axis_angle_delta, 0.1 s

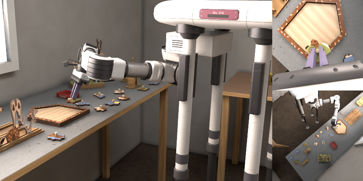R 693 161 936, 18 34 -92, 90 -45 1, 10. Base. Camera -463 1308 1385, 55 -79 -25, -82 -57 1

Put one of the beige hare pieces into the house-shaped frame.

position: -1.9 0.5 -0.8; rotation: -0.09 0.06 0.99 4.5; gripper: 0.0
